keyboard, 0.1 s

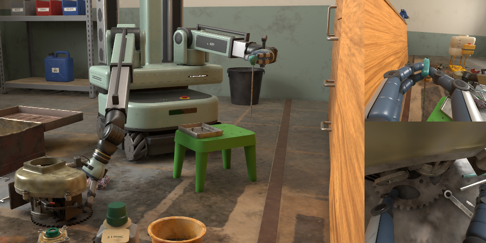R -345 561 1380, -47 84 -28, -62 -9 78, 126, tips 0 -66 148, 12 102 130, -12 102 130. L 270 116 1644, -38 0 -93, -93 0 38, 5, tips 0 13 145, 12 -10 145, -12 -8 146. Camera 585, 0 21 98, 100 0 0

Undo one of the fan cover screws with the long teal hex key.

L> x5
